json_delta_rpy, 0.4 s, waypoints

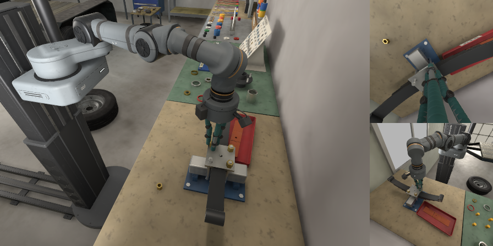R 641 -79 161, 0 0 -100, -15 99 0, 19. Base. Camera 633 -539 669, -14 72 -68, 98 21 2

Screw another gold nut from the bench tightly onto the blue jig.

{"arm": {"position": {"x": -0.2, "y": -0.2, "z": -0.2}, "rotation": {"roll": 0.1, "pitch": 0.0, "yaw": 14.1}, "grip": 0.22}}
